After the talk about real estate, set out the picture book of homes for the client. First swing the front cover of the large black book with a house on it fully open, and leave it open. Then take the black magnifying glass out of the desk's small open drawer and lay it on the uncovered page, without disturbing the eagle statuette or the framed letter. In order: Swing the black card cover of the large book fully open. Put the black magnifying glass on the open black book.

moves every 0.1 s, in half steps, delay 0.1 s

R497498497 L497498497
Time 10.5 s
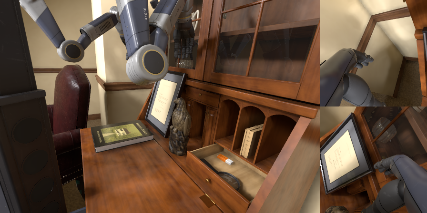C518 R517502418500600500529500596096t515488623i521606624m504606625r487607622l472604602e488511353 L455507491500600500471500404096t515512623i521394624m504394625r487393622l472396602e398502426

R497504497e501504501 L497504497
R497518500e500518500 L497518500e500518500
R497534500e497534500 L497534500e500532500
R497544497e489544503 L497544500e499542499
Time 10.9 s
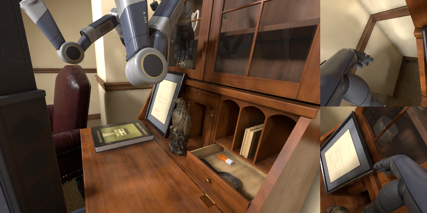C518 R517505418500600500529500596096t515488623i521606624m504606625r487607622l472604602e487513353 L455510491500600500471500404096t515512623i521394624m504394625r487393622l472396602e398504426

R497548497e486546505 L499548499e496544498
R496544498e494542503 L497544497e497542500
R497538500e503540500 L496538498e500540500
R499532499e513536496 L496532498e503538503
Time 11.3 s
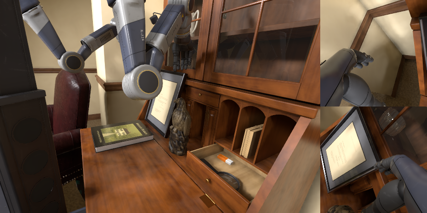C518 R517515418500600500529500596096t515488623i521606624m504606625r487607622l472604602e484523354 L455521491500600500471500404096t515512623i521394624m504394625r487393622l472396602e398514426

R497520497e526528492 L499520499e505530506
hold
hold
hold
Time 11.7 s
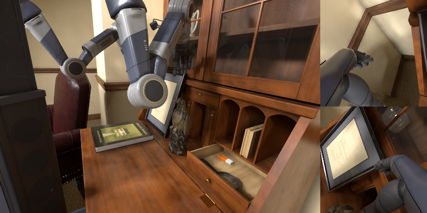C518 R517519418500600500529500596096t515488623i521606624m504606625r487607622l472604602e488529353 L455524492500600500471500404096t515512623i521394624m504394625r487393622l472396602e399520426

hold
L496500498
R494506500501496501500t500507501i500493501m500492500r500493500l500495503 L495506494499498499500t500493501i500507501m500507500r500508500l500505503
R484522501506490503500t500512501i500488501m500488500r500488500l500491505e441518525 L488520487493494496500t500489501i500512501m500512500r500512500l500509505
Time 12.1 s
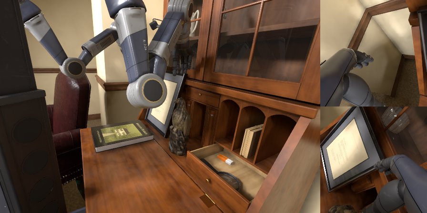C518 R517519418500600500529500596096t515488623i521605624m504606625r487607622l472604602e488528353 L455525491500600500471500404096t515512623i521395624m504394625r487393622l472396602e399520426

R470536501510482505500t500512501i500487501m500488500r500488500e394526551 L482534478489490491500t500488501i500513501m500512500r500512500
R456546500513476505500t500512500i500489500m500488500r500488500l501490504 L478544474486486488500t500494500i500504500m500501500r500506500
R443552498517472503500t500512500i500489500m500488500r500488500l501490503e351500581 L473550471483484488500t500490501i500504501m500502500r500506500l501505502
R434556497518468502500t500513500i500489500m500488500r500488500l500491502e352480571 L471556467481482488500t500497500i500502500m500503500r500502500l501501500
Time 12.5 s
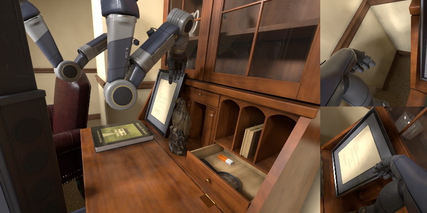C518 R510528419495600508514492599072t515503624i521590626m504591625r488591622l472593608e467532363 L451533486507599491479493402079t515499624i521407626m504404625r488406622l472405607e395523422

R425560491517468500500t500513500i500489500m500488500r500488500l500487501e367466543 L471560464481482485500t500497500i500503500r500503500l500503501
R424560487518468499500t500511500i500489500m500488500r500488500l500488500e385458515 L471562464481482485500m500505500
R423560482520468498500t500509500i500495500m500493500r500494500l500490500e404456497 L471562464479482487500t500492500i500502500m500502500
R424562478520470498500t500502500i500494500m500495500r500495500l500496500e421458489 L473560462479482487500t501479499i500509500m500505500
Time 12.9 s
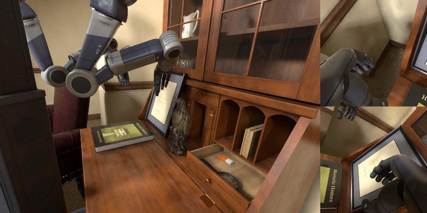C518 R493541418491597522490478597043t515518624i521576626m504575625r488576622l473577609e436526374 L445547478520595478492479403071t515495625i521410626m504409625r488409622l472408608e386528414

R424564475518470499500t500502500m500497500r500497500l500498500 L473562462481482485500t500498500i500501500m500501500
R426566474520470501500m500499500e457470483 L471562464481482485500t500508500l501501501
R429570471521470502500t501511498i500494499m500497499e473480457 L471562464479482487500
R434574466523470503500t500502500i500498500m500499500e491492435 L473562462479480487500l501500500
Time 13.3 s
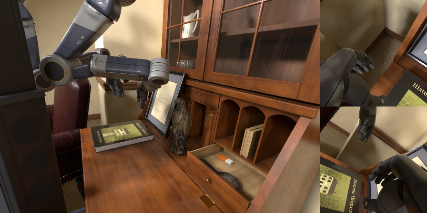C518 R476556413485593534469463587036t515521624i521571626m504572625r488572622l472574609e421517372 L440560470534588467502464407065t515492625i521412626m504411625r488410622l472408608e377532405

R442578462524472508500i500501500e509504439 L473562462482480487500l500499500
R447582459524476511500 L474560464482482487500
R456580459521478510500i500502500 L474556467482484487500
R467574462519482512500 L477548472485486490500
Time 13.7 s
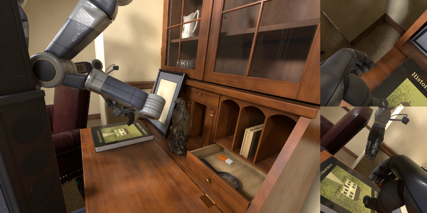C518 R462574405471584547456445571033t515523624i521571625m504571625r488572622l472574609e422517360 L435574461548578460510450414070t515496625i521411626m504411625r488410622l473408608e367533397

R477562467517486512500 L481540477487488493500
R484548474512488510500 L486530480490492493500
R491532481507492507500 L492520486493494496500
R496514490 L496510493
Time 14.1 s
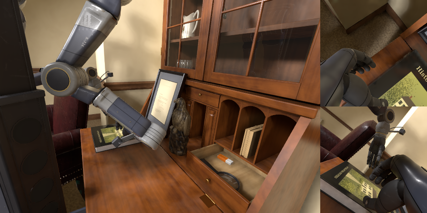C518 R457586399460575553454434559034t515523624i521571625m504571625r488572622l472574609e431523358 L431582457556571458514442420070t515496625i521411626m504411625r488410622l473408608e361532392

hold
R499500499500500500500
hold
hold
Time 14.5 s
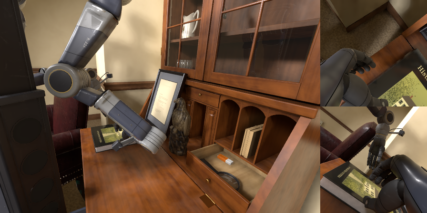C518 R457587398459574553455433558034t515523624i521571625m504571625r488572622l472574609e433524358 L431583456557571458514441421070t515496625i521411626m504411625r488410622l473408608e361532391

hold
hold
hold
L500498497
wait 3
R497510503e505502487 L502510496
R494522508e510504485 L502524493
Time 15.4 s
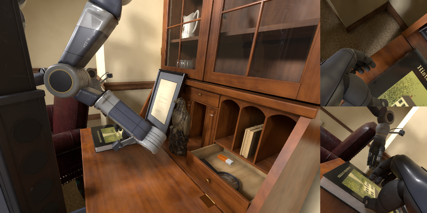C518 R457587398459574553455433559034t515523624i521571625m504571625r488572622l472574609e433524358 L431583456557571458514441421070t515496625i521411626m504411625r488410622l473408608e361532391

R494528511e513506493 L505532490
R493532513e516506493 L506536489
R490532515e514506495 L508536485
R490526518 L509532480
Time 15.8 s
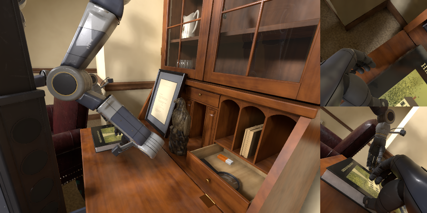C518 R455594401459574553455433559034t515523624i521571625m504571625r488572622l472574609e436525356 L432590454556571457514441421070t515496625i521411626m504411625r488410622l473408608e360532391

R490520521 L511522476
R488512519 L511514476
R490506515 L510506479
R491502511 L508502482
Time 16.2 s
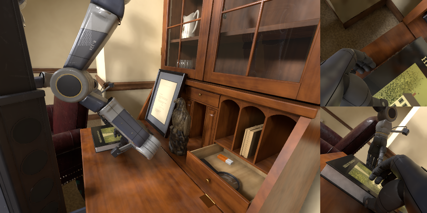C518 R453598406459574553454433559034t515522624i521571625m504571625r488572622l472574609e437525356 L435595449556571458514441421070t515496625i521411626m504411625r488410622l473408608e358532390

R494500503 L508500485500502500500
R496500496500502500500 L510500482499504499500i500501500
R499502487501506501500t500504500 L515502478499506499500i500503500m500503500
R501500480501508501500 L519502471499510499500i500505500r500501500
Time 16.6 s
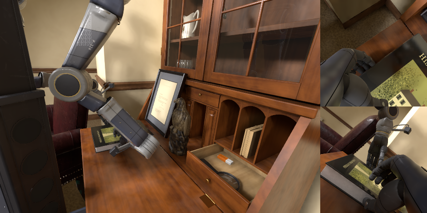C518 R452598406460575553455433560037t514520625i521571625m504571625r488572622l472574609e436525356 L436595447556571458514442420074t515496625i521407625m504407625r488409622l473408608e357532390

R502500473501508501500t501505500 L524502467497512500500m500505500
R502500470501508501500t501505499e491498508 L524502464496512498500i500507501m500506501r500502500
R499500473500508500500t501506499e491498511 L521502467496510498500i500507501m500507501
R498500477500508500500e493496504 L519502468497510500500i500508501
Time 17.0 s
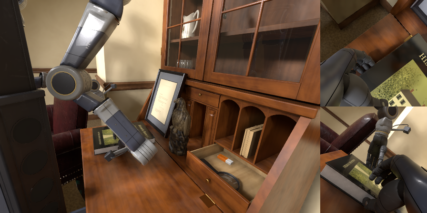C518 R453598400463574556459433562036t515520625i521571625m504571625r488572622l472574609e435525357 L440595443553571455508442419074t515496625i521407625m504407625r488409621l473408608e357532391

R499500482501506501500e499498496 L518502472497508500500i500508501m500508501r500502500
R499500487501504501500t500507499e500498492 L513502476496506498500i500509500m500508500r500502500
Lm500508500
Rt500508499 Li500509500m500509500
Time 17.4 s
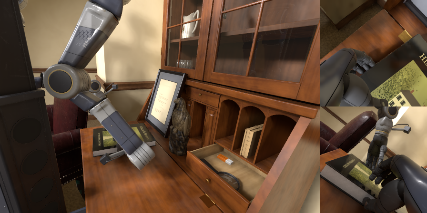C518 R454598397466575557462433564036t515520624i521571625m504571625r488572622l472574609e434524356 L442595440551572453506442418073t515496625i521408625m504408625r488410621l473408608e357532391

hold
Li500509501m500509500
Rt501509499 L505498487
R500498503503498500500 L501488499i500510501m500510500
R500496506t501510499 L498474513r500501501
R498488507501498501500t500510499 L495460527
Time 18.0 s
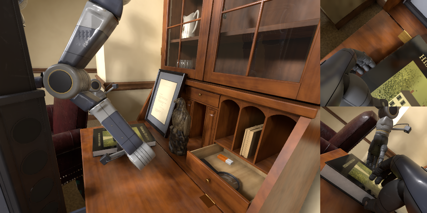C518 R454598397466575557462433564036t516520625i521571625m504571625r488572622l472574609e434524356 L441593441551571452505442419069t515496625i521412626m504412626r488411621l473408608e357532391

R497480506e487496507 L495452538i500501500m501505499r500499500
R497470506t499510498e481492509 L499444548i500494500m500497500
R494464508t498508498e477488511 L504440551i500493500m500493500
R494460514e474486508 L511436550
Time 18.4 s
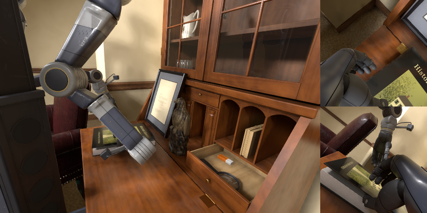C518 R454593398465575557462433564031t516525624i521571625m504571625r488572622l472574609e431523357 L441582449551571451504441419066t515496625i521415626m504416625r488410622l473408608e362532393

R492456515e472484505 L517436547500498500500i500497500m500496500
R491452520t499500500 L524438543
R489448524t500498501 L530438540m500499500
R488442528t500497501e466476513 L533436538
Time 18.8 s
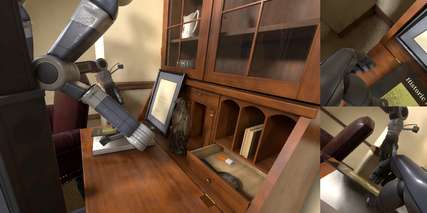C518 R452583402465574557462433564027t514529623i521571625m504571625r488572622l472574609e425519358 L446568460552571452505441419070t515496625i521411626m504411625r488410622l473408608e371532401

R486438529t500496501e464474517 L536438535
R485434534t500496501e464470509 L537442528
R482430539e464468509 L539444521
R480428546t501498500e464466520 L538452505
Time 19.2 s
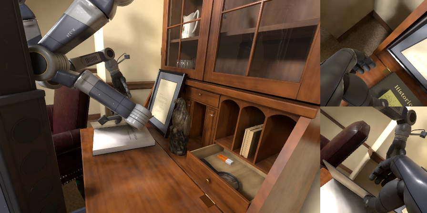C518 R449569410465575557461433564033t514524625i521571625m504571625r488572622l472574609e417513360 L454555468552570451505441420071t515496625i521411626m504411625r488410622l473408608e382530411

R477430555e466466519 L536464494
R474438563e470466509 L530476485
R471446569e474470505 L522486482
R470454570e479474506 L513492488
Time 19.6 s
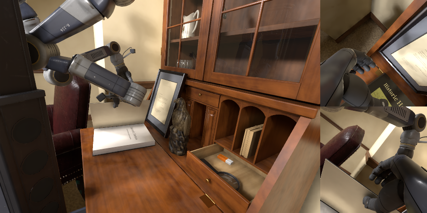C518 R444554423465575557461433564034t515522625i521571625m504571625r488572622l472574609e409505363 L461548466552571451505441420071t515496625i521411626m504411625r488410622l473408608e389528415

R471464569e486480508
R474474566e491486508
R474482563e494492508
R476490559e497496511
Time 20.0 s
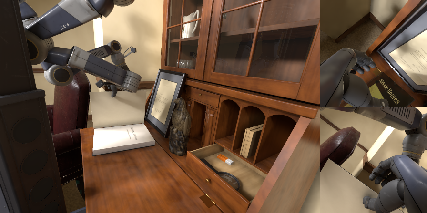C518 R437547439465574557462433564034t515522624i521571625m504571625r488572622l472574609e406500365 L463547466552571451505441420071t515496625i521411626m504411625r488410622l473408608e389527415

R479492548e497496511
R494480511e496492501
R511468473501500499500e492488497 L497500500
R528480446500506494500e489482503 L494504508
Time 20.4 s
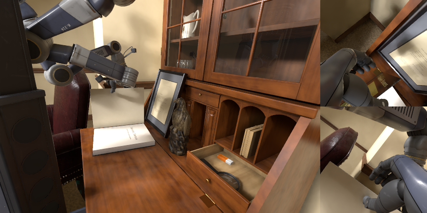C518 R435543446465574557462433564034t515522624i521571625m504571625r488572622l472574609e405499367 L462547466552570451505441420071t515496625i521411626m504411625r488410622l473408608e389527415

R544498431496510490500e490486501 L491512522
R554508427493514487500e497494500 L486518535
R560512424492516486500 L483522541
R562514423492516486500e506508503 L482528545
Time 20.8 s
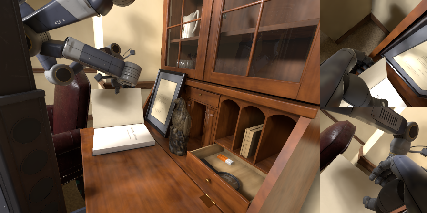C518 R446543431476579557462438569034t515522624i521571625m504571625r488572622l472574609e403496366 L460551472552570451505441420071t515496625i521410626m504411625r488410622l473408608e389527417

R563516421493516484500 L480536546
R564518423493516484500e515522483 L479548550
R567518425492516483500e520528481 L477556552i500501499
R569518427492516483500e521530494 L479564548
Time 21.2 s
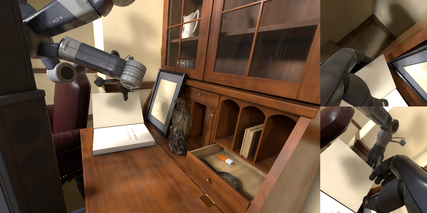C518 R460546414493583555465446577034t515522624i521571625m504571625r488572622l472574609e404498365 L455560483552570451505440420071t515496625i521410626m504411625r488410622l473408608e390526421

R567520428492518483500e524528491 L483570543
R568522430492518483500e525530482 L486574535
R573524431492518483500e529534487 L488574528
R574524433492518483500e531534490 L489570524
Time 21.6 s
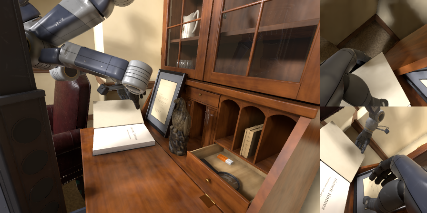C518 R476551399511586550469455584034t515522624i521571625m504571625r488572622l472574609e409505363 L452576492552570451505440420071t515496625i521410625m504411625r488410622l473408608e390524425

R574524436492520483500 L491564522
R575526437491520481500 L491554520i500501501
R575528440491520481500 L490546521
R575530443491520481500 L491534522
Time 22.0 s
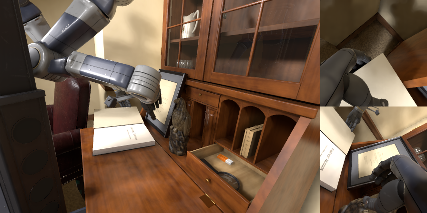C518 R494556384529586542477464590034t515522624i521571625m504571625r488572622l472574609e417513362 L450590498552570451505440420071t515496625i521410625m504411625r488410622l473408608e391521431

R577530444491520481500 L489520524
R576530447491522481500 L485496531501500501500
R578532451489520483500 L483470538i500499500
R582534453486510497500e578544506 L485442534
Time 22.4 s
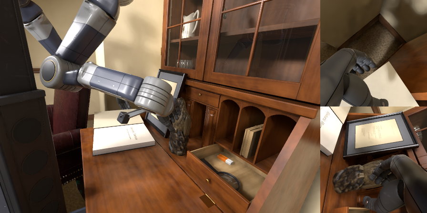C518 R512563372546583530487473595034t515522624i521571625m504571625r488572622l472574609e426520363 L447592504552570451505441420070t515496625i521411626m504411625r488410622l473408608e392516439

R585532456483502514500e616554509 L491424522
R587532459482500522500 L495420513
R587534464481500524500 L498426504
R586536471482498525500 L497440500
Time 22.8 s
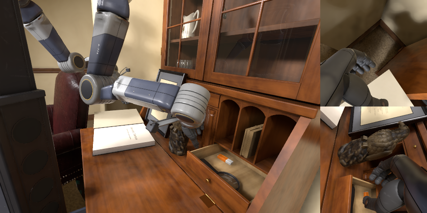C518 R531571362538590519491484598034t515522624i521571625m504571625r488572622l472574609e451531366 L445576509551571452505441419071t515496625i521411626m504411625r488410622l473408608e391515440

R584536475482498525500 L497454500
R578532478482498522500 L499474501
R568530479482498519500 L499490499
R553524483485498517500
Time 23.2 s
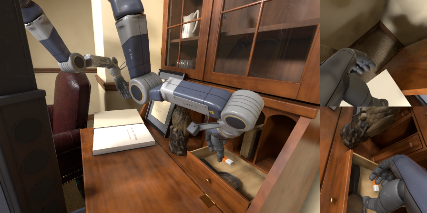C518 R549580357521597508491494599034t515522624i521571625m504571625r488572622l472574609e486530376 L445568510551571451505441419071t515496625i521411626m504411625r488410622l473408608e391516439

R539516488490500512500
R521508494494500505500
hold
hold
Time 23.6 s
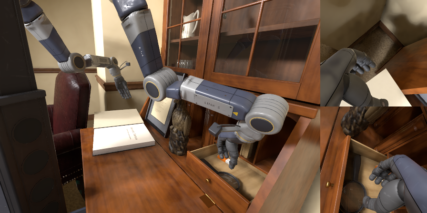C518 R556583355514599502491499600034t515522624i521571625m504571625r488572622l472574609e498526375 L445568509551571451505441420071t515496625i521411626m504411625r488410622l473408608e391516439

hold
hold
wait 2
R496498498 L496498498
hold
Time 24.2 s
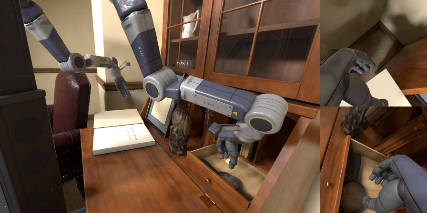C518 R556583355514599502491500600034t515522624i521571625m504571625r488572622l472574609e498526375 L445568509551571451505441420071t515496625i521411626m504411625r488410622l473408608e391516439

hold
hold
R499498499t500499500i500501500
Rt500493501i499509502m500493497r500496498l500499500
Rt500481502i497521502m501478480r501479487l502487496
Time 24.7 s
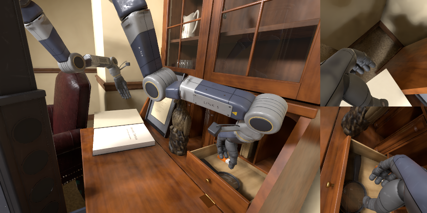C518 R556583355514599502491500600035t515522624i521572626m504571625r488572622l472574609e498526375 L445568509551571451505441420071t515496625i521411626m504411625r488410622l473408608e391516439

Rt500473500i495529499m502475463r502471470l506471483
Rt500473497i495524496m502482457r502473456l507466461
Ri497514496m501493470r502488460l503479460
Rt500491498m500498488r501497478l500495471
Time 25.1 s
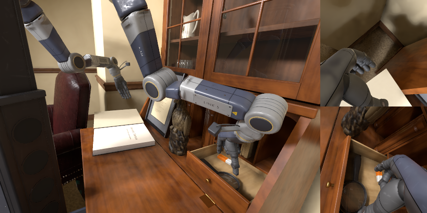C518 R556583355514599502491500600064t515494624i516602625m506544584r490540584l479540582e498526375 L445568509551571451505441420071t515496625i521411626m504411625r488410622l473408608e391516439

Rm500500495l500501487
Rm500500497r500501495l501500494
Rr500501496
R499502499
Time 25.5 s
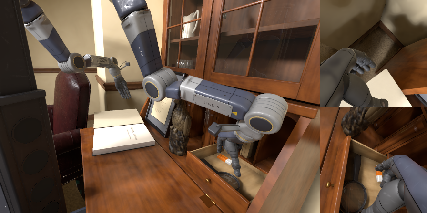C518 R556583355514599502491500600071t515488623i515603625m506544575r490540568l479539561e498526375 L445568509551571451505441420071t515496625i521411626m504411625r488410622l473408608e391516439

R500518497l500500499
R503536494
R506546495
R506548495
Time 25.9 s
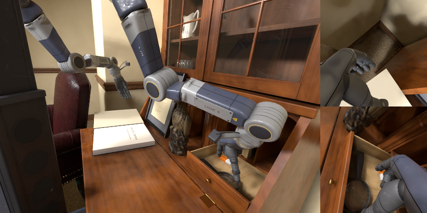C518 R556589355514599502491499600070t515488623i515603625m506543574r490540566l479539560e498526374 L445568510551571451505441420071t515496625i521411626m504411625r488410622l473408608e391516439

R506544495
R503538497
R501532499
R501526499
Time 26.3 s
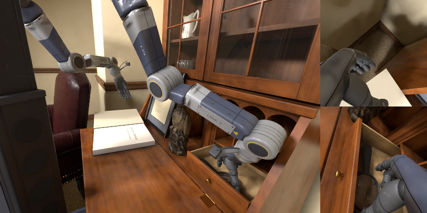C518 R558599354514599502491499600070t515488623i515603625m506543574r490540566l479539560e501524371 L445568509551571451505441420071t515496625i521411626m504411625r488410622l473408608e391516439

R500518500
R500512500
R500506500
hold
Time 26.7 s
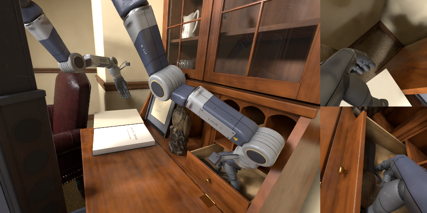C518 R558603354514599502491499600070t515488623i515603625m506543574r490540566l479539560e503524369 L445568509551571451505441420071t515496625i521411626m504411625r488410622l473408608e391516439

hold
Rt500504502i500495501
hold
Rt500505501i500495500
Rt500506501
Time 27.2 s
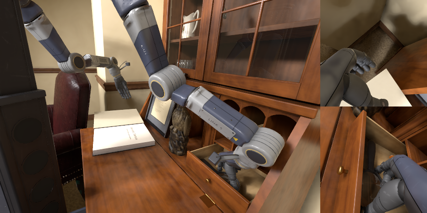C518 R558603354514599502491499600065t515491624i515597626m506543574r490540566l479539560e503524369 L445568509551571451505441420071t515496625i521411626m504411625r488410622l473408608e391516439

Rt500505501i500501499
Rt500505502i500501500
Rt500507502i500498500m500500498r500500498l500501499
Rt500506502m500500497r500500497l500501498
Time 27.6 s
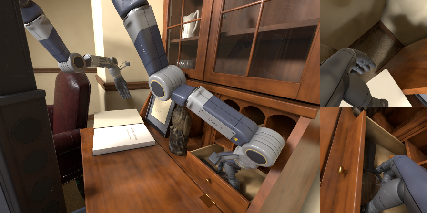C518 R558603354514599502491499600061t515494624i515596626m506543574r490540566l479539560e503524369 L445568509551571451505441420071t515496625i521411626m504411625r488410622l473408608e391516439

Rt500505501i500497501
Rt500507501i500494501m500500498r500501498l500500498
Rt500508501i500493501m500500498r500501498l500500498
Rt501509501i500492501m500500498
Rt501510501i500491501m500500498r500500498l500500498
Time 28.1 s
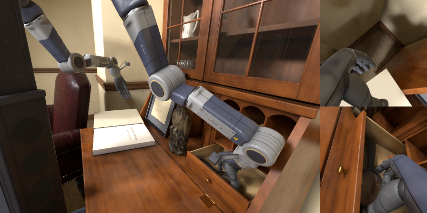C518 R558602354514599502491500600057t514498625i515595626m506544570r490541562l478540556e503524369 L445568509551571451505441420071t515496625i521411626m504411625r488410622l473408608e391516439

Rt502512501i501489501m500500498
Rt501513501i501488501
Rt501514501i501487501r499501499
Rt501516501i501485501m500500499r499501499l500501499
Rt501517501i501484501m500501498r500501498
Rt501518501i501482501
Rt501519501i501481501l501500499
Rt501521501i501480501m500500499r500500499
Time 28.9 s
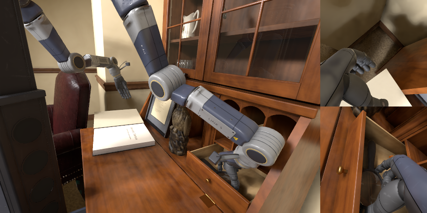C518 R559602354514599502491500600055t514499625i515594626m506544566r490542559l478541554e503524369 L445568509551571451505441420071t515496625i521411626m504411625r488410622l473408608e391516439

Rt501522501i501478501
Rt501523500i501477500m500500499l500501499
Rt502524500i502476500m500500499r500501499
Rt502526500i502475500m500500499l500501499
R497500500t502527500i502473500m500500499r500501498l500500499
R496492498t502529499i502472499m500500499
